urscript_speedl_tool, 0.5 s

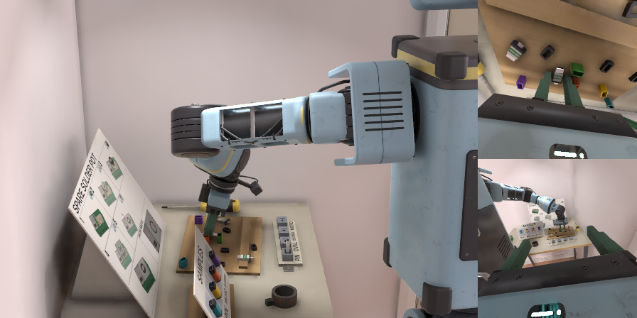R 549 604 1672, -99 10 3, 2 -7 100, 110. L -68 930 1703, -26 97 0, -3 -1 -100, 26. Base. Camera 955, 0 40 92, 100 -1 0

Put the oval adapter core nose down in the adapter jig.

speedl(in_tool([0.000, 0.000, 0.000, 0.00, 0.00, 0.00]), a=5) # right
rq_move(0) # right
speedl(in_tool([0.000, 0.000, 0.000, 0.00, 0.00, 0.00]), a=5) # left
rq_move(237) # left
set_base([0.000, 0.000, 0.000])
